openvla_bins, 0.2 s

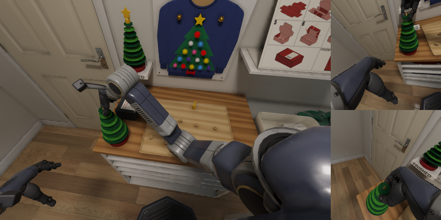R -252 -5 548, -35 73 59, -46 -68 57, 25, tips 15 19 124, 15 73 126, 6 45 63, -10 43 56, -22 42 51. L -364 238 438, 24 55 80, 37 71 -60, 96, tips 15 12 123, 21 -106 124, 4 -106 125, -13 -107 122, -28 -104 102. Base. Head -22 50. Camera 656, 0 -64 -77

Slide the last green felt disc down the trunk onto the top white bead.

131 119 120 128 128 128 89 128 124 128 128 134 128 128 127 132 128 126 131 128 126 130 128 128 128 128 128 128 255 128 128 128 128 128 128 128 128 128 128 128 128 128 128 128 128 128 128 128 128
